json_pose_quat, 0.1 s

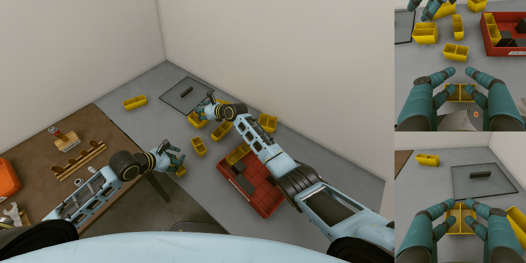R 637 13 110, 56 58 -59, 72 -69 0, 16, tips 19 -16 131, 19 16 131, -19 16 131, -19 -16 131. L 387 96 105, 48 -54 -69, -75 -66 0, 16, tips 19 16 131, 19 -16 131, -19 -16 131, -19 16 131. Base. Head 3 56. Camera 125 5 673, 56 3 -83, 5 -100 0
{"right": {"position": [0.637, 0.013, 0.110], "rotation": [0.179, -0.820, -0.349, -0.418], "gripper": 0.016, "thumb": [0.019, -0.016, 0.131], "index": [0.019, 0.016, 0.131], "middle": [-0.019, 0.016, 0.131], "ring": [-0.019, -0.016, 0.131]}, "left": {"position": [0.387, 0.096, 0.105], "rotation": [0.161, 0.838, -0.379, 0.358], "gripper": 0.016, "thumb": [0.019, 0.016, 0.131], "index": [0.019, -0.016, 0.131], "middle": [-0.019, -0.016, 0.131], "ring": [-0.019, 0.016, 0.131]}, "base": [0.000, 0.000, 0.000], "head": [0.052, 0.970]}

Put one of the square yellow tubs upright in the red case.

{"right": {"position": [0.650, 0.029, 0.105], "rotation": [0.179, -0.816, -0.348, -0.426], "index": [0.019, 0.015, 0.131]}, "left": {"thumb": [0.019, 0.015, 0.131]}, "head": [0.051, 0.969]}
